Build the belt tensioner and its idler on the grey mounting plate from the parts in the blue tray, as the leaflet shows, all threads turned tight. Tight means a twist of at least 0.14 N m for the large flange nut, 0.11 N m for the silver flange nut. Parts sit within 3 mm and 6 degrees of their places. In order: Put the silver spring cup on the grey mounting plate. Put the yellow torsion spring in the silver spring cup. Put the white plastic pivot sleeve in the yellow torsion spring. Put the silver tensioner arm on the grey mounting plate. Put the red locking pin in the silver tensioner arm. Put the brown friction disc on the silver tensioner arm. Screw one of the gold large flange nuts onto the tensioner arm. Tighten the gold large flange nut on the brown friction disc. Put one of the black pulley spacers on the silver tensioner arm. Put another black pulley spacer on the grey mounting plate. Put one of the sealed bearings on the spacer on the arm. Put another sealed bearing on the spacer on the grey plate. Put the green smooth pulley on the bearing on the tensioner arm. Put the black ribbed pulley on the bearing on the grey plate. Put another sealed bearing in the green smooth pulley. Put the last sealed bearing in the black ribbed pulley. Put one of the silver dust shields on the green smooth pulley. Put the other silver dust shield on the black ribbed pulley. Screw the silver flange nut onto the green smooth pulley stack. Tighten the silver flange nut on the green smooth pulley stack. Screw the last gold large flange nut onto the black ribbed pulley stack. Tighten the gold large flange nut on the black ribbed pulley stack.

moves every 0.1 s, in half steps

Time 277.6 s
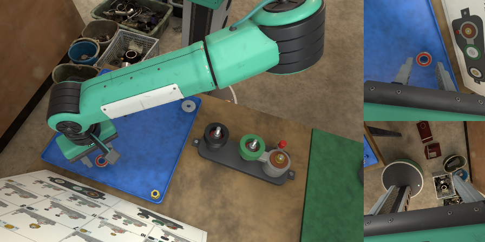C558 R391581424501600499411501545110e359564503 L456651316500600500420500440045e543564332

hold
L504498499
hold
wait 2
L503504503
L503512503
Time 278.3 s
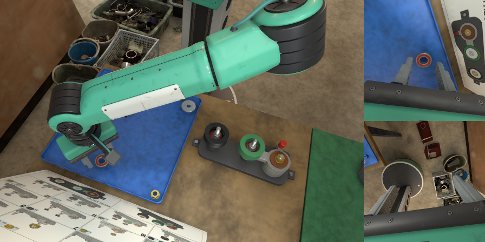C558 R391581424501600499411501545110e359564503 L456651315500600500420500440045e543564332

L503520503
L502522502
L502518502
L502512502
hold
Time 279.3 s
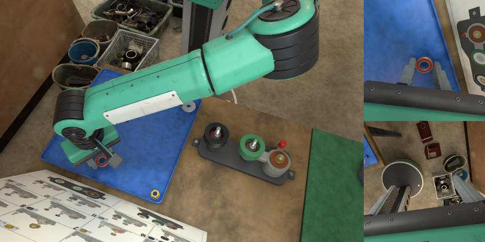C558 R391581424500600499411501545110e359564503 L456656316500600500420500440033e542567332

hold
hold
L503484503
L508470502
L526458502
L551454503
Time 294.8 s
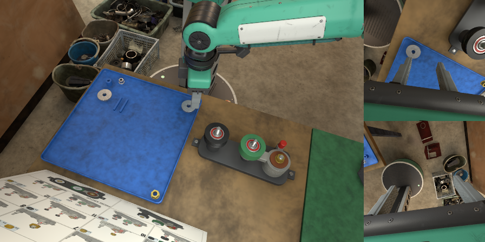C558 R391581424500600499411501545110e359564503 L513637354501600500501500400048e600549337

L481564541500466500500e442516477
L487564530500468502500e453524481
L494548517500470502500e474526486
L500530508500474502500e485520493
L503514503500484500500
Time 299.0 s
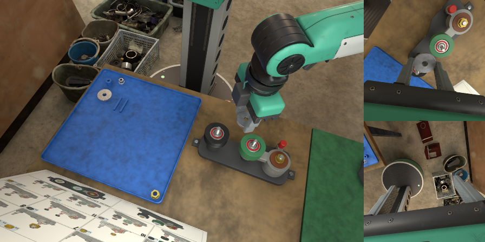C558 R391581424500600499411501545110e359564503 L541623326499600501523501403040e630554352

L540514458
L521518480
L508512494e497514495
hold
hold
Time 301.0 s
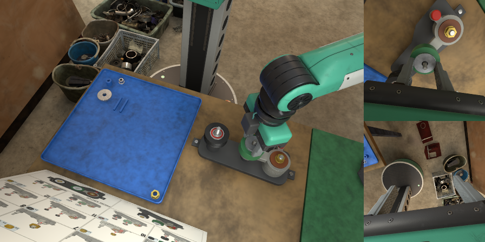C558 R391581424500600499411501545110e359564503 L547637320500600498523498403040e632561352

hold
hold
L502498502
hold
hold
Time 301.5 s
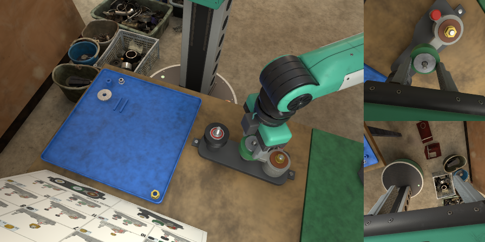C558 R391581424500600499411501545110e359564503 L547637320500600498523498403050e632561352

L502484502
L500466502
L490452508
L474448515500498500503
L444458531
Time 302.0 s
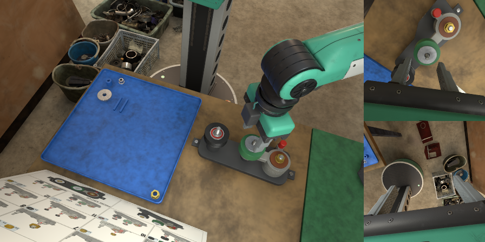C558 R391581424500600499411501545110e359564503 L544628321500600498524498403053e631558352

L417474543500496500500
L400492552500494500500e414462452
L396500553500494500500
L398504555502494500500
L400508555
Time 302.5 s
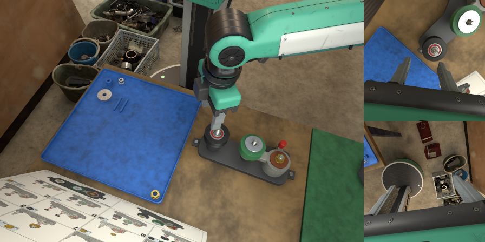C558 R391581424500600499411501545110e359564503 L519626334501600498528498404053e609550341

L400514553502494502500e389482463
L400516552500494502500e382484470
L400518552500494502500e382492476
L400520553502494500500e382500480
L400522553502494500500e380504486
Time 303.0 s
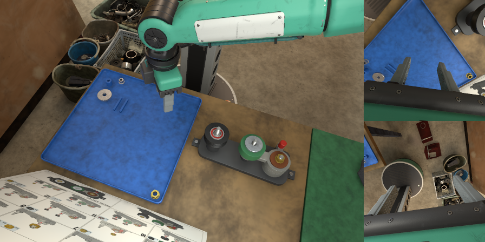C558 R391581424500600499411501545110e359564503 L492631347501600499533499406053e579546333

L402524552502494502500e382506494
L405528550502494502500e383516501
L405530550500494502500
L405534550500494502500
L408538547500494502500
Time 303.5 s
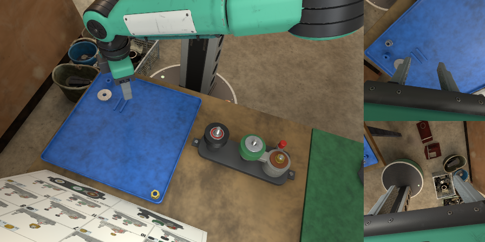C558 R391581424500600499411501545110e359564503 L465639361501600499538499408053e548550334

L417544543502494502500
L430546538
L456540525500496502500
L479530512500496502500
L495516503
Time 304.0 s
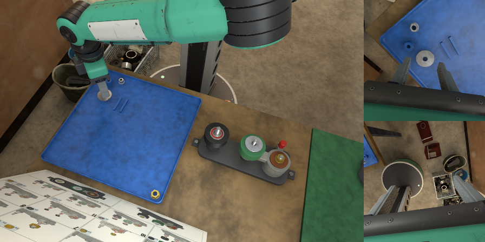C558 R391581424501600499411501545110e359564503 L449650369500600500542500409053e529559337

hold
hold
hold
hold
hold
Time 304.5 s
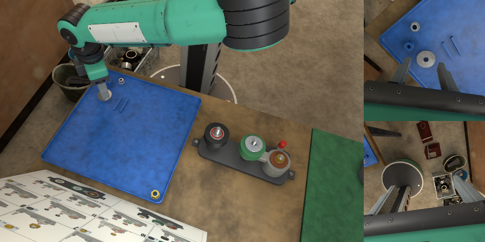C558 R391581424501600499411501545110e359564503 L449651369500600500543500410053e529559337

L504498499
hold
hold
hold
L504506501
L504516499
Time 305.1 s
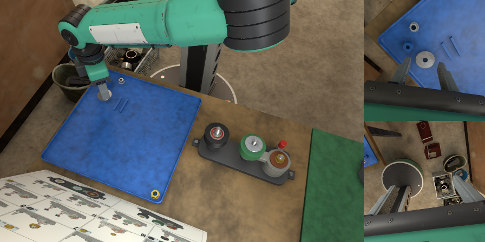C558 R391581424501600499411501545110e359564503 L450652368500600500543500410053e529559337

L503526497
L503528497e487514503
L502522498
L502512500
L504506501
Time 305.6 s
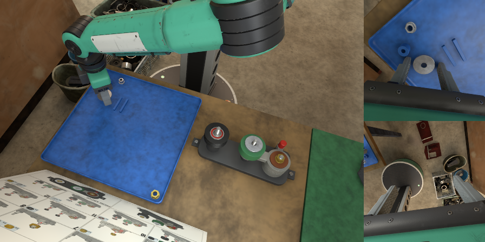C558 R391581424501600499411501545110e359564503 L450657368500600500542500409053e528562337

hold
hold
L502498500500500500460
L502498500500500500460
L502498500500500500460
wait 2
L503498503500500500460
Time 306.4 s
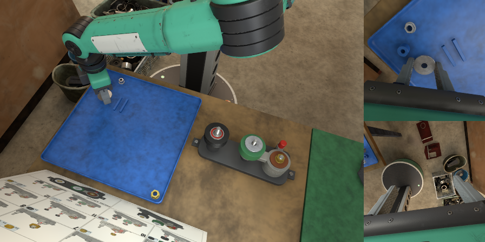C558 R391581424501600499411501545110e359564503 L450657368500600500543500409040e528562337

L503498503500500500490
L502498500500500500490
L502498500500500500490
hold
hold
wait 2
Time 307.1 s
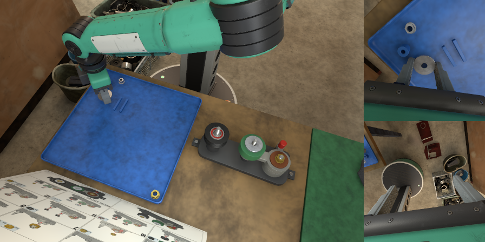C558 R391581424500600499411501545110e359564503 L450657368500600500543500409040e528562337

L502484500
L504470499
L511460496
L523456491
L546452477
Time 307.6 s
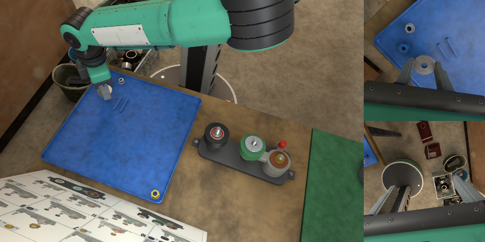C558 R391581424501600499411501545110e359564503 L452650367500600500543500409040e532558337

L571452467
L585454458
L590458456
L590460456e596472491
L590462456
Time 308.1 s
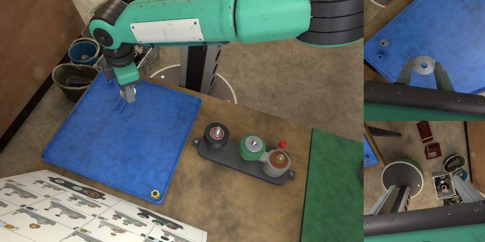C558 R391581424501600499410501545110e359564503 L473639356500600500543500410040e556550332

L590464455
L592468453
L594468453
L594470455e601492514
L592470455e598492520
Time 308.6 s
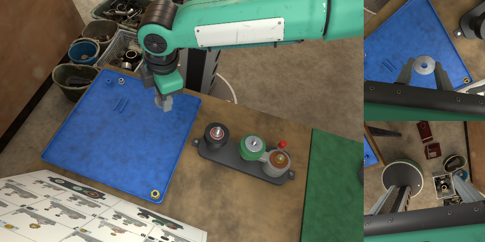C558 R391581424501600499410501545110e359564503 L496630344500600501543501410040e585547334

L592472453498500498500
L594476453
L594480455
L587488458
L574496463e566514527
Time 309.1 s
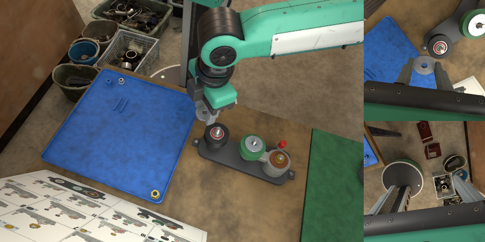C558 R391581424501600499411501545110e359564503 L520625332500600500542500409040e611550341

L551506474e539512517
L528510486e519508508
L512508494
L504502501
hold
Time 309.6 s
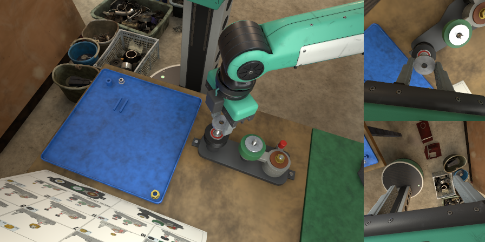C558 R391581424500600499411501545110e359564503 L528627328501600500543500409040e617552344

L502498502
hold
hold
L500498502
hold
L500500502
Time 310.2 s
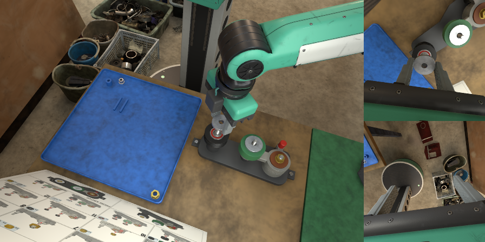C558 R391581424500600499411501545110e359564503 L527627328501600500543500410040e617552344

hold
hold
hold
L500508500502500502500
L498518500
L500522500502500502500
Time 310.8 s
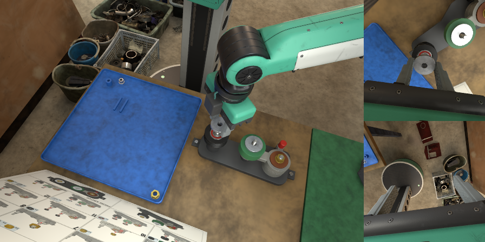C558 R391581424500600499411501545110e359564503 L527629328500600501543501409040e616553343

L500522500
L502526500
L502530502
L502526502
L502518502
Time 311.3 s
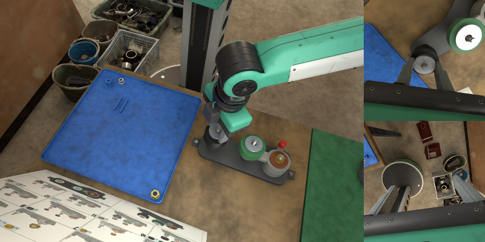C558 R391581424500600499411501545110e359564503 L527637328499600501542501409039e616556342

L502508502
hold
L502500500502500500500
hold
hold
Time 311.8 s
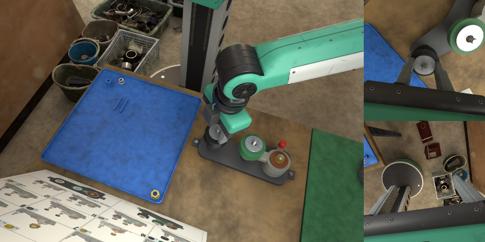C558 R391581424500600499411501545110e359564503 L527637327499600502542502409039e616556342

L500500502500500500511
hold
hold
hold
hold
hold
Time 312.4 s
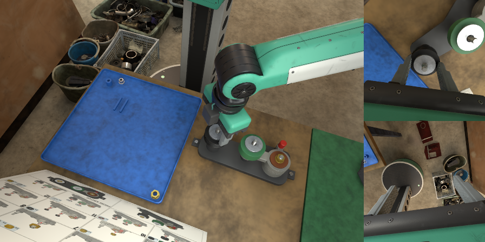C558 R391581424500600499411501545110e359564503 L527637328499600502542502409050e615556342

L502486500
L502472502
L497456505500498500500e499478504
L487448513500496500473
L462458532500490500500
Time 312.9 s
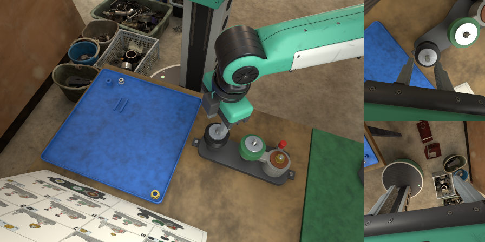C558 R391581424500600499411501545110e359564503 L525628329499600502545502411029e615552343

L439476552500486500500
L424494563500482500500e422472474
L420504566500480500500e410472474
L419512568500480500500
L419516568500480500500
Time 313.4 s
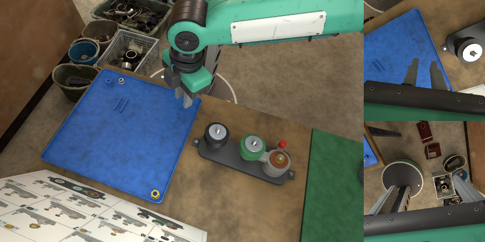C558 R391581424500600499411501545110e359564503 L504628346500600501559501419023e595546337

L421520568500480500500
L422524567500478500500e389492485
L422526565500478502500
L424528565500478502500
L424530565500478500500
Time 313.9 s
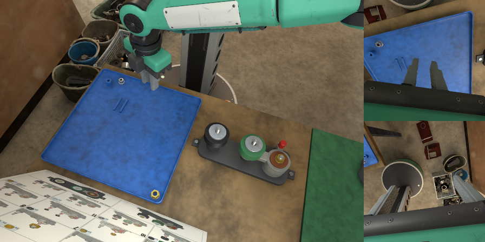C558 R391581424500600499411501545110e359564503 L483635363500600501574501433023e567544333

L424532563500478500500
L426536563500478500500e391514512
L429540562500480502500e396514518
L436542555500480502500e403524519
L447540545500480502500
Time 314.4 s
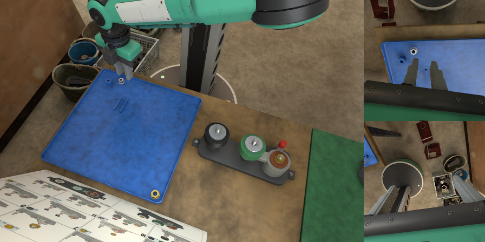C558 R391581424500600499411501545110e359564503 L464646378500600500586500449023e538548337

L467534529500482500500
L484524515500486500500
L497512505500492502500
hold
hold
